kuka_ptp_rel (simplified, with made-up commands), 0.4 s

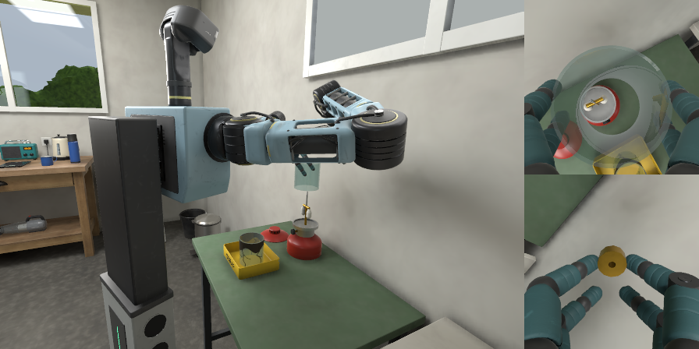R joints 98 77 -75 128 -105 89 -156, 479 -305 470, 56 -10 -82, 76 45 47, 23, tips 18 -19 132, 19 20 131, -19 16 130, -19 -18 131. L joints 77 11 -69 88 -116 74 -68, 536 -109 391, 36 -46 -81, -78 -63 1, 96, tips 19 56 131, 19 -56 131, -19 -53 132, -19 53 132. Torso joints 810. Base. Camera -348 -670 600, 72 65 -23, 67 -74 2

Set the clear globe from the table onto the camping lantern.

R: PTP_REL {A1 0.02, A2 0.17, A3 0.04, A4 0.15, A5 0.06, A6 -0.01, A7 0.00}
R: GRIP(7.8)
L: PTP_REL {A1 -0.84, A2 -0.17, A3 -0.46, A4 -4.33, A5 0.51, A6 -2.57, A7 -3.94}
L: GRIP(80.9)
